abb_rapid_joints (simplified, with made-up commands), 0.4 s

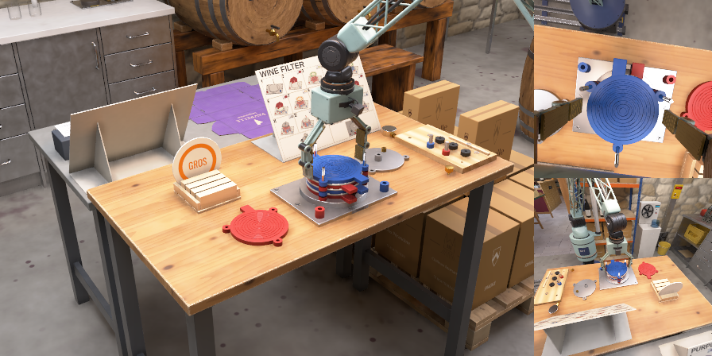R joints -24 36 99 0 46 25, 743 321 66, 0 0 -100, 1 100 0, 176. Torso joints 40. Camera -432 1355 899, 72 -49 -48, -57 -82 -2
MoveAbsJ [-24.1,35.5,98.8,0.2,45.6,24.7], v10, fine, tool0;
g_MoveTo 176.0;
Set_torso [40.2];

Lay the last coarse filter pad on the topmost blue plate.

MoveAbsJ [-24.6,32.7,96.0,-0.1,50.6,25.4], v150, fine, tool0;
